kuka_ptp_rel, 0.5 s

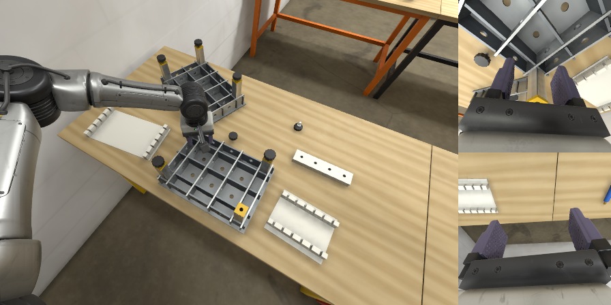R joints -32 128 14 102 119 -63 20, 481 -450 310, 0 0 -100, 0 -100 0, 94. L joints 96 45 -116 99 91 -68 -97, 529 262 149, -1 1 -100, -50 87 1, 56. Torso joints 375. Base. Head 23 60. Camera 221 26 707, 46 19 -87, 39 -92 0

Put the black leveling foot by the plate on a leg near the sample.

R: PTP_REL {A1 0.12, A2 0.03, A3 0.03, A4 -0.08, A5 0.09, A6 -0.16, A7 -0.08}
L: PTP_REL {A1 -4.47, A2 -10.67, A3 0.90, A4 -16.23, A5 3.79, A6 2.03, A7 12.89}
SET_torso({t1 -1.2})
